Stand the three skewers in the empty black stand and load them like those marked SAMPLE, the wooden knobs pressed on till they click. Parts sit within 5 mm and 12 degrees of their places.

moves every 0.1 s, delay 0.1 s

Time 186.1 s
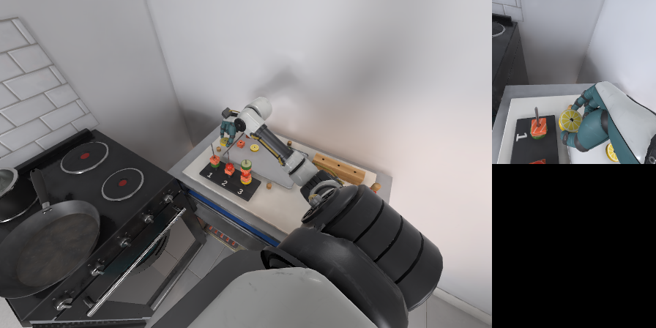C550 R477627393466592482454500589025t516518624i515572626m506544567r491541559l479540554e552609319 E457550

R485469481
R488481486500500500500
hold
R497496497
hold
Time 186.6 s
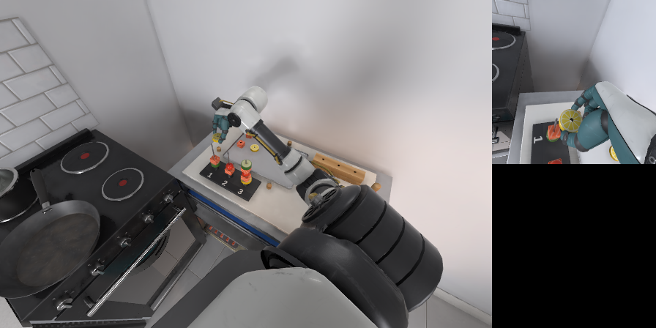C550 R472617386465592482454500589025t516518624i515572626m506544567r491541559l479540554e549609320 E457550

hold
R491500495
R482501491
R479504490
R484506492
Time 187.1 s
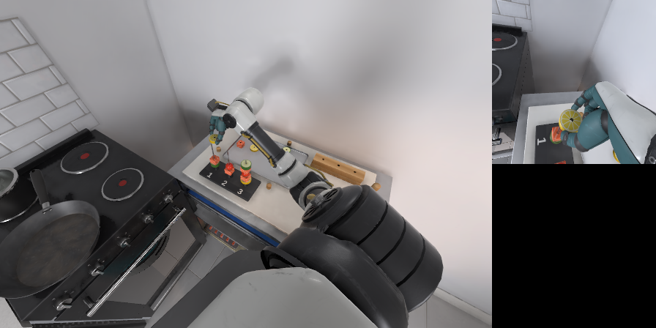C550 R468617385465592482453500588025t516518624i515572626m506544567r491541559l479540554e544612319 E457550

R492508495
R498509498
R501509499
R501511499
R499519498
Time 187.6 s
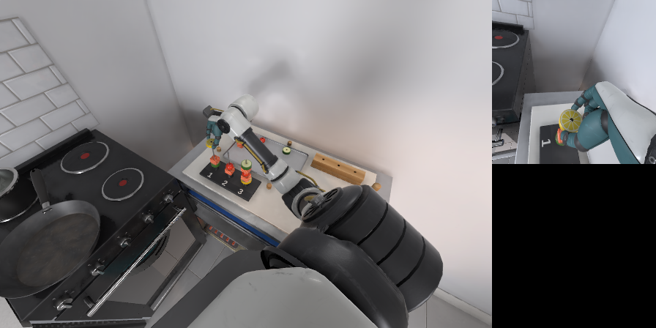C550 R466622384465592482453500588025t516518624i515572626m506544567r491541559l479540554e539615316 E457550

R499529498
R499538498
R499540499
R500532499
R500521499
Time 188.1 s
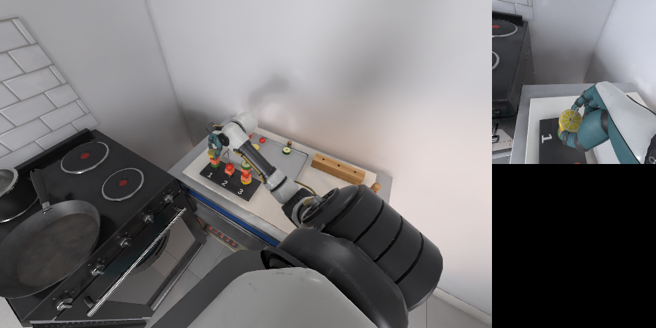C550 R465637384465592482453500588025t516518624i515572626m506544567r491541559l479540554e539619310 E457550

R500509499
hold
hold
hold
R499496499t501503500i500497500
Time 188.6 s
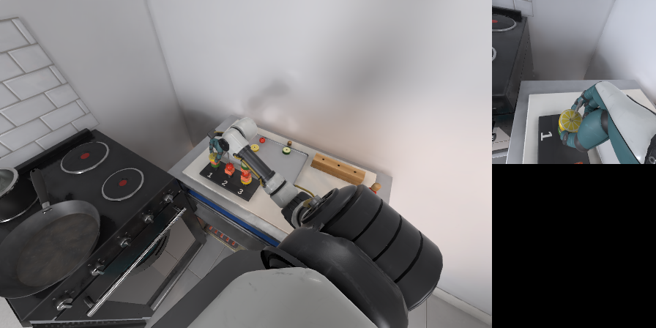C550 R465642384465592482453500588025t516518624i515572626m506544567r491541559l479540554e539621308 E457550

R500495499t501500500i500499500
R500494499t500498500i500502500
R500494500t499496500i500504500
R502489505t499490500i500512500m500500502r500500502l500500501
R507483513t499488500i500515500m500500504r500499503l500500502
